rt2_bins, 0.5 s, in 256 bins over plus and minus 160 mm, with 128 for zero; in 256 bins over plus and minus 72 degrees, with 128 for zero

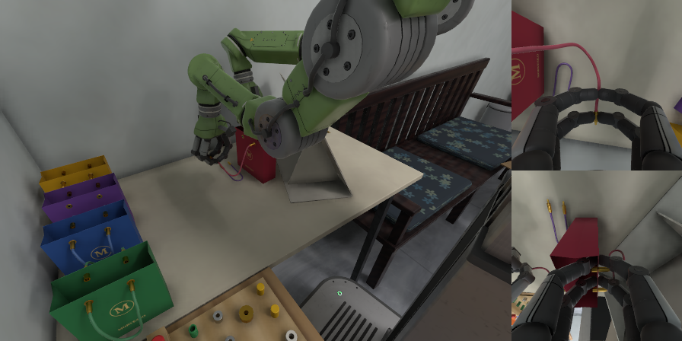R 530 -10 140, -31 2 -95, -4 -100 -1, 0, tips 18 -4 146, 18 8 146, -18 7 146, -18 -5 146. L 530 162 95, 0 7 -100, -11 99 7, 0, tips 19 8 131, 18 -5 131, -18 -10 130, -18 8 130. Base. Camera -17 477 509, 60 -54 -59, -67 -74 -2

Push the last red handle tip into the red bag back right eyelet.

0 128 128 128 128 128 128 255 128 128 128 128 128 128 128 128 128 128 128 128 132 113 142 133 128 47 255 128 128 128 128 128 128 128 128 128 128 128 128 128 128 128
